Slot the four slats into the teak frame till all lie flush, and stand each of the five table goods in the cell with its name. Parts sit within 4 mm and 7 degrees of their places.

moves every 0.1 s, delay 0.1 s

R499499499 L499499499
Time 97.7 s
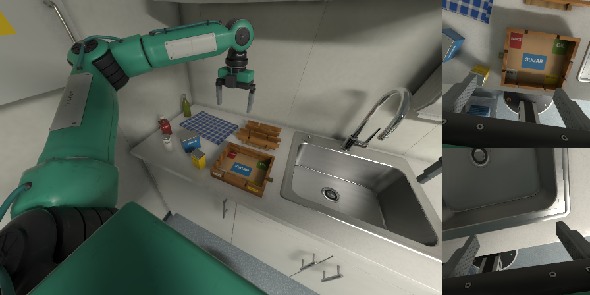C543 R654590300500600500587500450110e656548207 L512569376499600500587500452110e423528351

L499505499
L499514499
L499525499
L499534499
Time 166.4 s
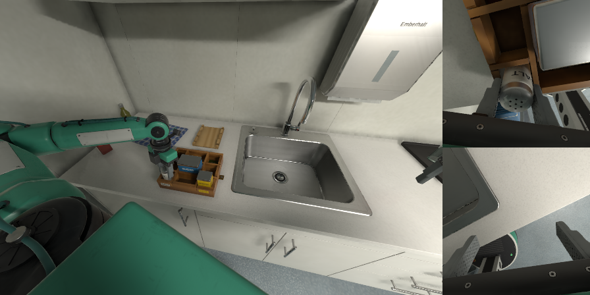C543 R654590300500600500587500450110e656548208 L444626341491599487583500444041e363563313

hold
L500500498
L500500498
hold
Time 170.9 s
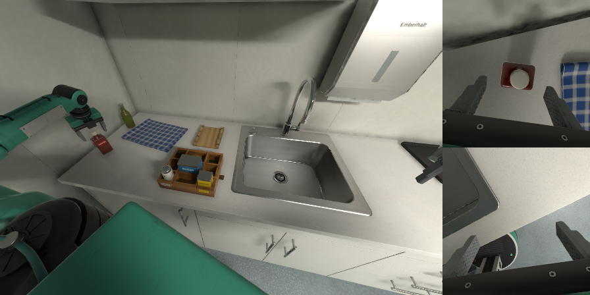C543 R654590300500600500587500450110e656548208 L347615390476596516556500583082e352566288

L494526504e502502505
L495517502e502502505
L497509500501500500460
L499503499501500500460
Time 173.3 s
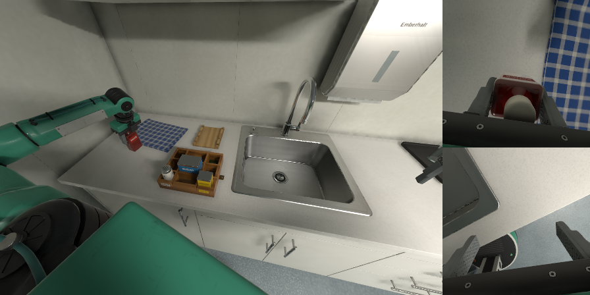C543 R654590300500600500587500450110e656548208 L394615383472595512539500592054e356565299

L554491489500494499500
L554491489500494500500
L554491489500494500500
L554491490500494500500
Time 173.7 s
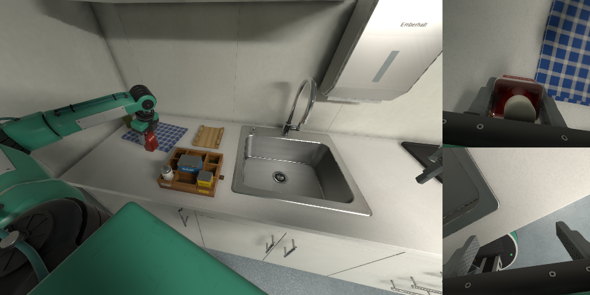C543 R654590300500600500587500450110e656548208 L418611380471595509531500595054e362562311

L553491490500494499500
L553493490500495499500e530491535
L550496490500495500500e530490534
L538502492500496500500
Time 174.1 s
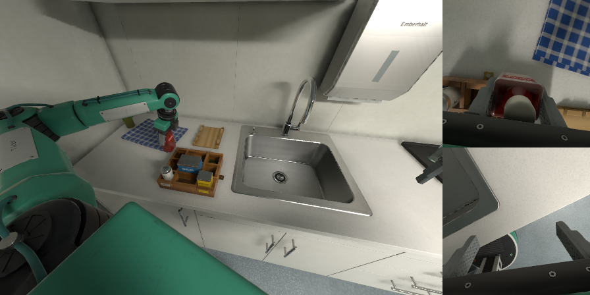C543 R654590300500600500587500450110e656548208 L440609376471595507523500597054e373559326

L524509494500497500500
L510508496
L502502498500500499500
hold
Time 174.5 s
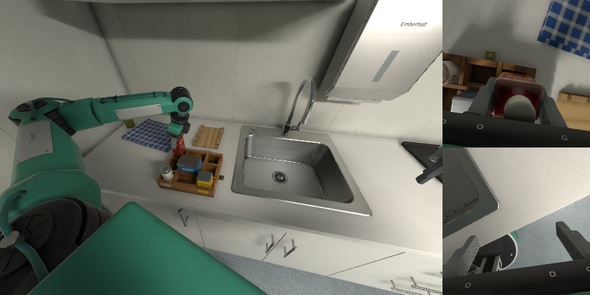C543 R654591300500600500587500450110e656548207 L449612374470595506519500598054e380558333

hold
L500501498
L501504498
L500505498
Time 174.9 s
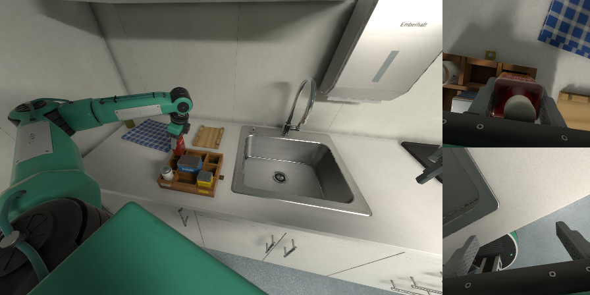C543 R654591300500600500587500450110e656548208 L449613374471595506519500598054e380559333

L500505498
L500507499
L500509499
L500512499
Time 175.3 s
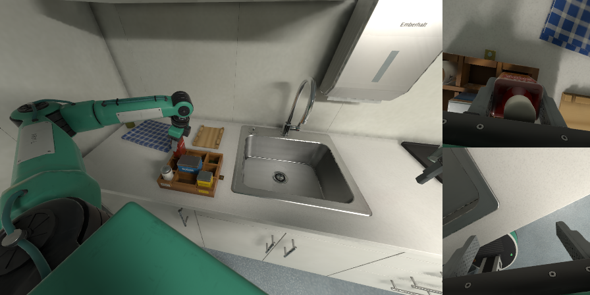C543 R654591300500600500587500450110e656548208 L449616374471595506519500598054e380559334

L499518498
L499525498
L499531498
L499529499
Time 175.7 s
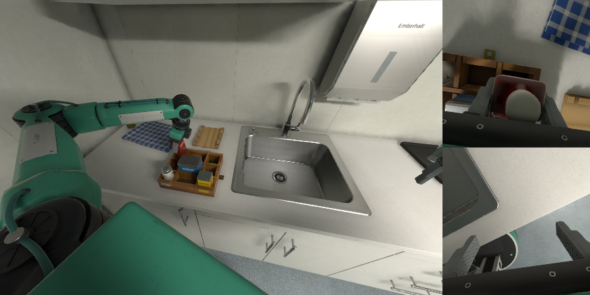C543 R654591300500600500587500450110e656548209 L449619375471596505519501598054e380560335

L499532499
L500501503500500500500
R499500504
L499502502
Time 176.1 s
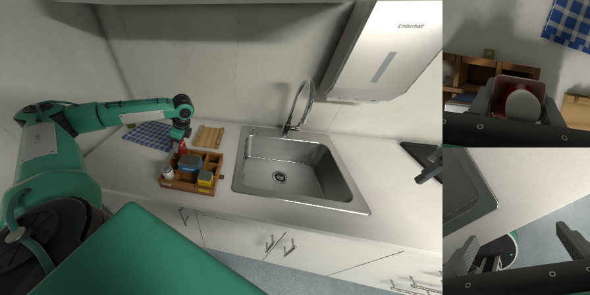C543 R654591300500600500587500450110e656548209 L450618375471596505520500598054e381560335

hold
R499498497
L499502500500500500500
L499499500
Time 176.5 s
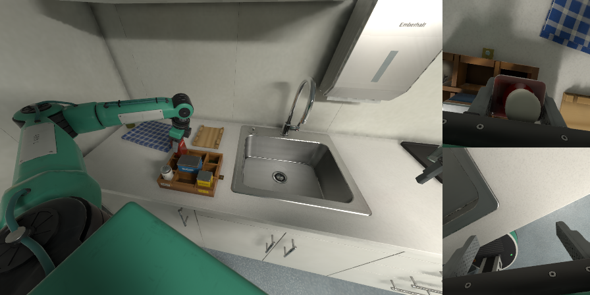C543 R654591300500600500587500450110e656548208 L449618375472596505520501598054e380561334

L499494499500500501500
L499491499501500504500
L499491498502500507500
L499494497503500508500
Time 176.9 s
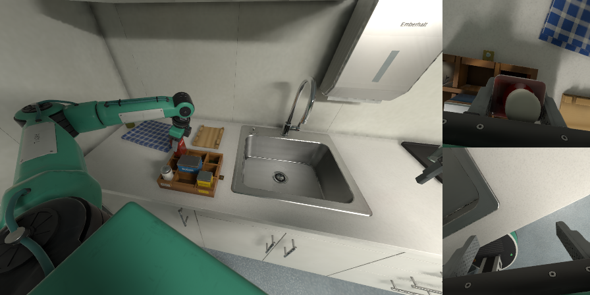C543 R654591300500600500587500450110e656548207 L449617375468595505519501598054e381560334

L500497497502500508500
L500498498501500506500
L500498499501500503500
hold
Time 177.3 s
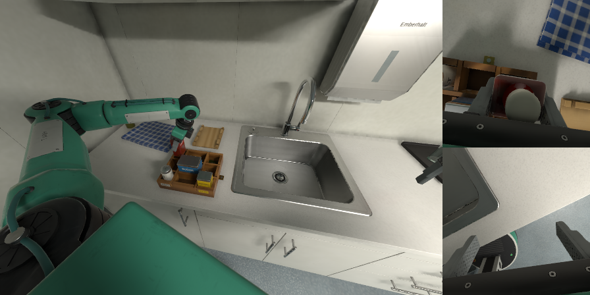C543 R654591300500600500587500450110e656548207 L449616374459591508519501598054e384560337

hold
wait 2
L499499499
L499500499
hold
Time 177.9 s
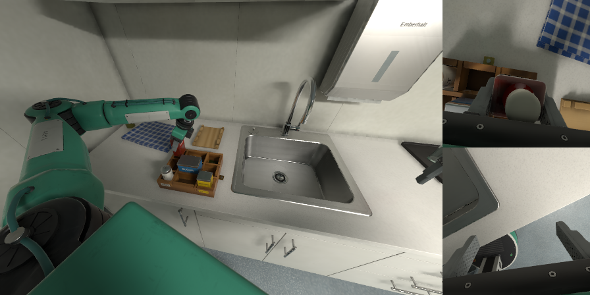C543 R654591300500600500587500450110e656548207 L449616374459591508519500598054e384560337

hold
hold
L500499498
L500502498500501500500
L500504498
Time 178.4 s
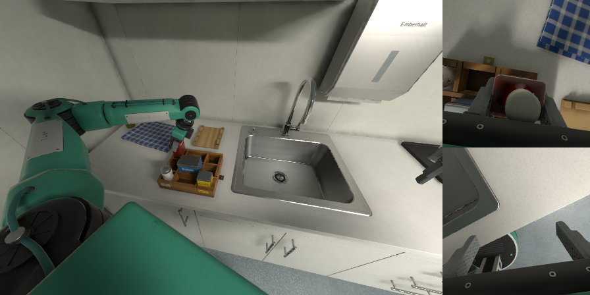C543 R654591300500600500587500450110e656548207 L449616374459591508519500598054e384560337

L500504498
L500504499
L500504499
L500504499
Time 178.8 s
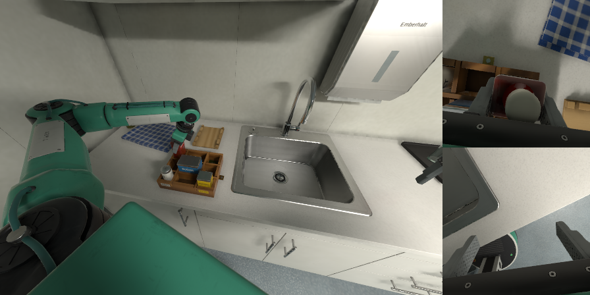C543 R654591300500600500587500450110e656548207 L449619374459591508520500598054e384561337

L500504499500500500500
L500504499
L500504499e503498502
L500504499
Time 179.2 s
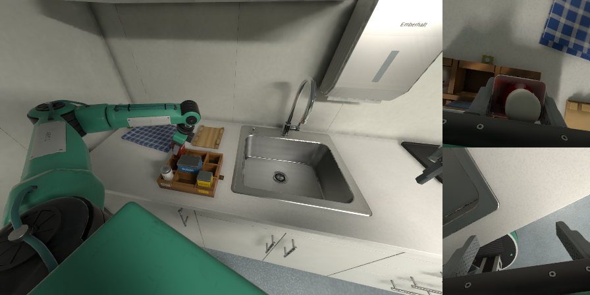C543 R654591300500600500587500450110e656548207 L449621374459591508520501598054e385561337

L499504498
L499504498
L500504499
L500504499
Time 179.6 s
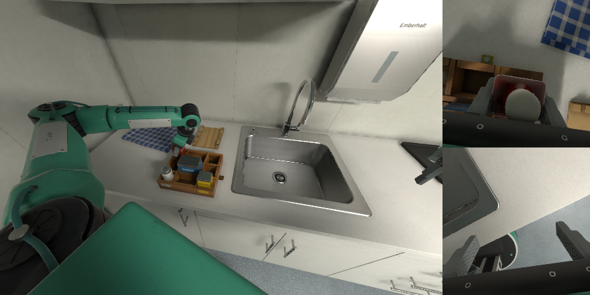C543 R654591300500600500587500450110e656548207 L449624374459591508520501598054e385562338

L500504499
L500503499
L500504499
L500504499
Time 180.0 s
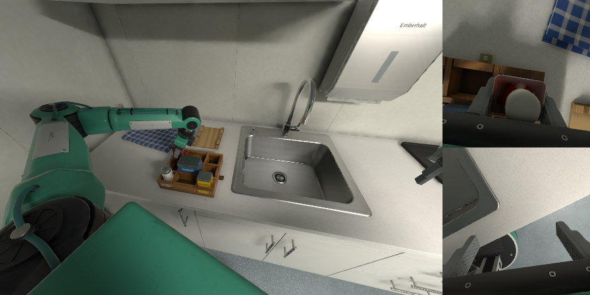C543 R654591300500600500587500450110e656548207 L449627374459591508520501598054e385562338

L500504499
L500504498
L500503498
L500498499
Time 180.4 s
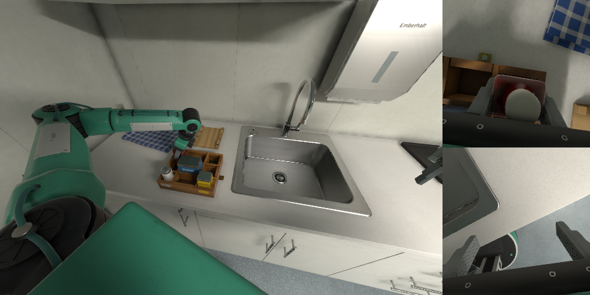C543 R654591300500600500587500450110e656548208 L449629374459591508520500598054e385563338

L499498499
hold
hold
hold
hold
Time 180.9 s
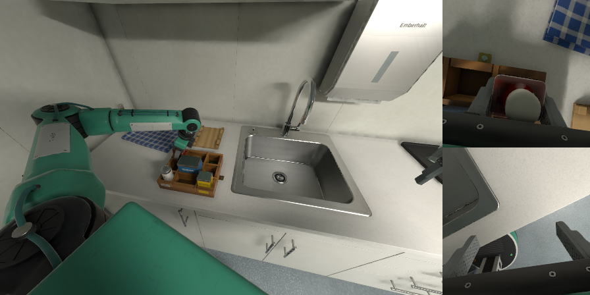C543 R654591300500600500587500450110e656548207 L449629374459591508520501598054e385563338

L500499499500500500518
L500498499
hold
hold
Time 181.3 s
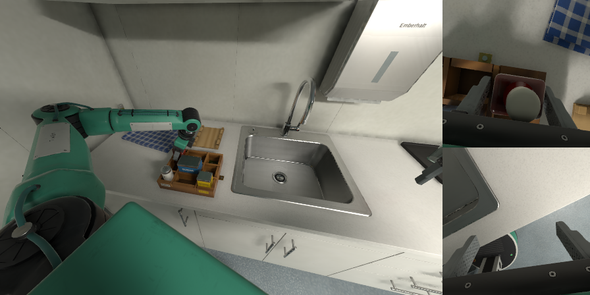C543 R654591300500600500587500450110e656548208 L449628374459591508520501598072e385563338

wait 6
L500499499
hold
hold
L500488499
L500476499
L499464499
L499456500
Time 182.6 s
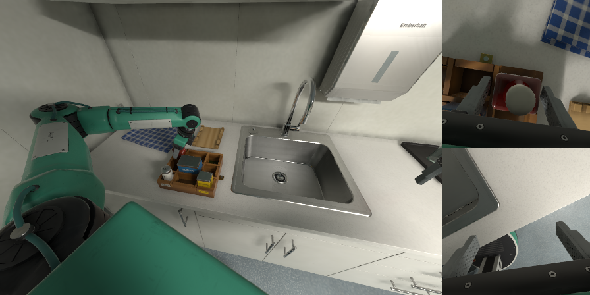C543 R654591300500600500587500450110e656548207 L449624374459591508520501598072e385562338

L501453505
L503455513
L506462523e515487511
L507470529e519483513
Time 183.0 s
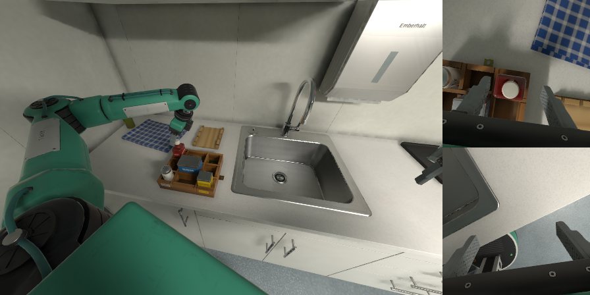C543 R654591300500600500587500450110e656548208 L449605377459591508520501598072e385558338

L507479526e517483511
L504487519e514484508
L501494510
hold
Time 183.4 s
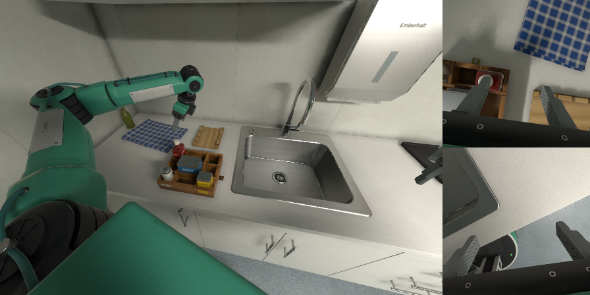C543 R654592300500600500587500450110e656548207 L452596388459591507520501598072e391551342

hold
hold
L500499499 B500501499
B498508489
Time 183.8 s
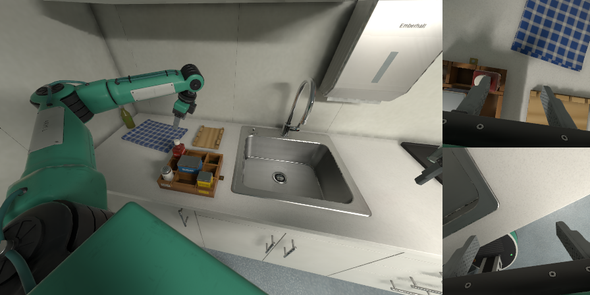C543 R654592300500600500587500450110e656548207 L452595389459591508520501598072e392551342

B494520471
B491531457
B491533455
B493526464
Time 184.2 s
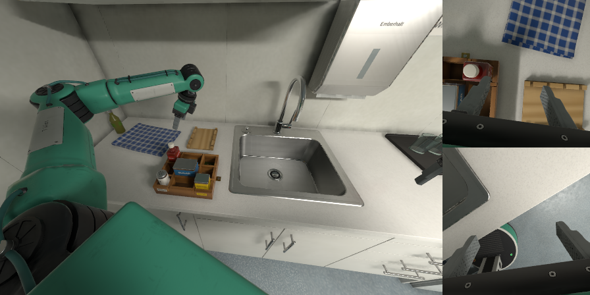C543 R653592300499600500587500450110e657548210 L452595388459591508520501598072e390551340

B496513481
L505499500500500501500
hold
hold
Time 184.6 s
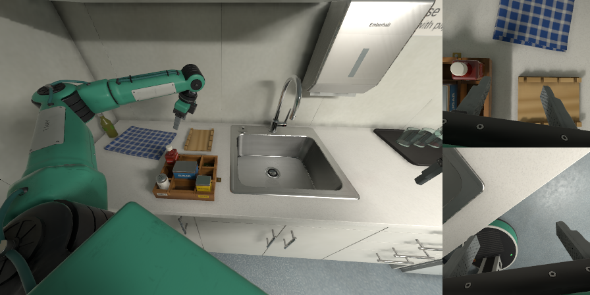C543 R654592300500600500587500450110e656548207 L453595389459591508520501598072e393551342

L497499498
hold
hold
hold
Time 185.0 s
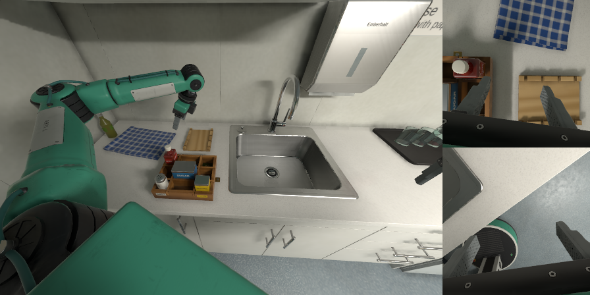C543 R654591300500600500587500450110e656548207 L452595389459591508520501598072e392551342

hold
hold
L487499502500501500500
L473499506500502500510
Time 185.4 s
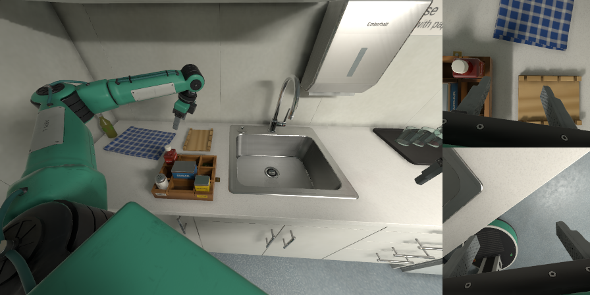C543 R654592300500600500587500450110e656548207 L452595389458591508520501598072e392551342

L460499511500502500500
L453499514501503500500
L449499514501503500500
L448499514500503500500
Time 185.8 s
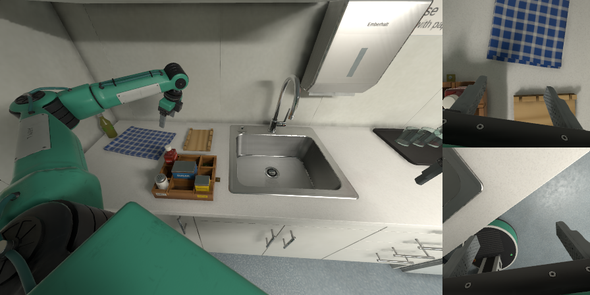C543 R654591300500600500587500450110e656548207 L435595394459591510524501597082e383553336

L448498515500503501500
L448498515501504501500
L448499515501504500500
L448499514500503500500
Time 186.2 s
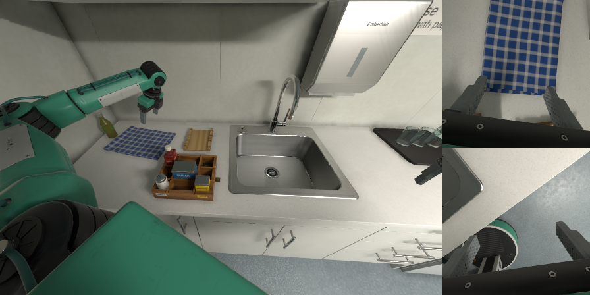C543 R654592300500600500587500450110e656548207 L412595401460591512529500596082e373557327

L449498514500503501500
L449498514501503501500
L448499515501503501500
L448498515501504500500
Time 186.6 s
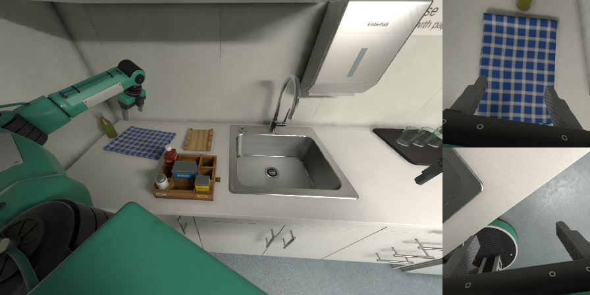C543 R654591300500600500587500450110e656548208 L390595407460591513533501594082e368559320

L449498514501504500500
L449498514501503501500
L449498514500503501500
L449499515500503501500
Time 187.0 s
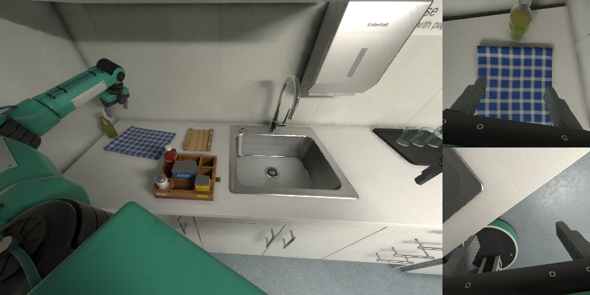C543 R654591300500600500587500450110e656548208 L368595414461591516538500593082e366560316

L450501515501503501500
L454504513501503500500
L466508509501503500500
Re499500502 L479511506e503497504
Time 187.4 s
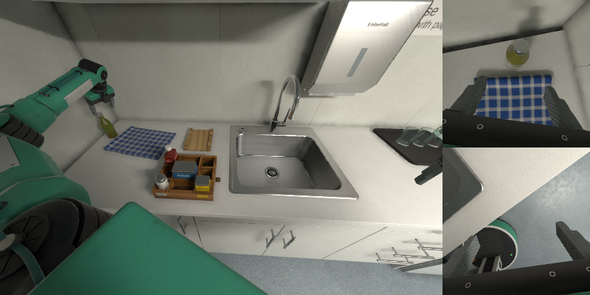C543 R654591300500600500587500450110e656548208 L347597420462591517542500591082e366560318

L492508502
L499501500
hold
hold
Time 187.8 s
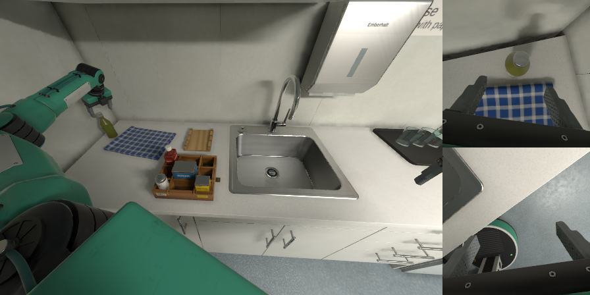C543 R654592300500600500587500450110e656549208 L343601421462591518543500590082e367560318

hold
hold
hold
L502498498
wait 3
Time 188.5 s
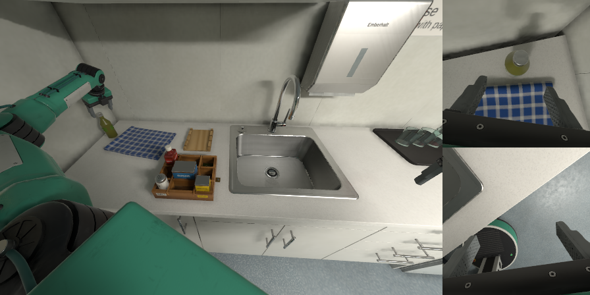C543 R654592300500600500587500450110e656549208 L344601421462590518543500590082e367560318

L495507501
L490518504
L485530506
L483537507
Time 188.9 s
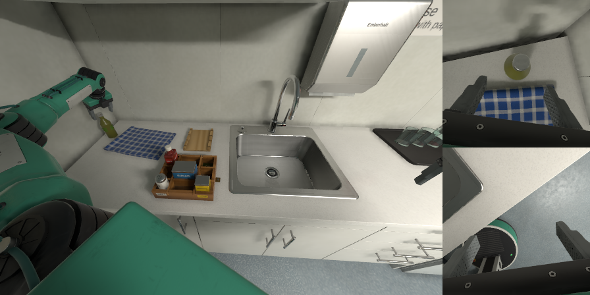C543 R654592300500600500587500450110e656549208 L341606423462591518543500590082e368560319

L484537506
L487532505
L490522503
L494513502500501500460
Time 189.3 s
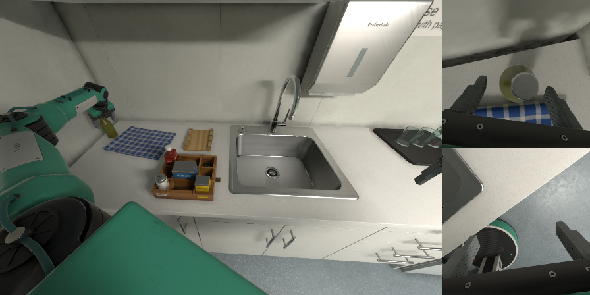C543 R654592300500600500587500450110e656549207 L334621426461590518543500590082e371562324

L497506500500500500460
L499502499500500500460
L500499498500500500460
L501499498500500500490
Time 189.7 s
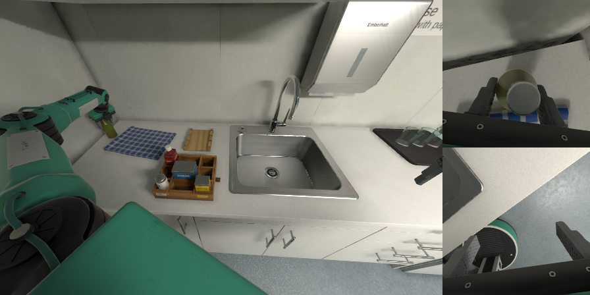C543 R654592300500600500587500450110e656549208 L333624427462591518543500590053e373563326

L501499498500500500490
L500499498500500500490
hold
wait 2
L501489498
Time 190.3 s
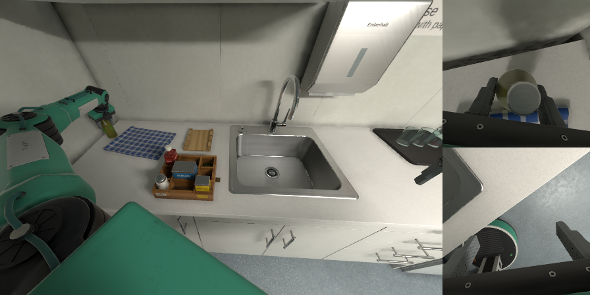C543 R654592300500600500587500450110e656549208 L333624427461590518543500590053e373563326

L504479497500501500500
L518473492501504500500
L532472485501507500500
L543476480501509500500
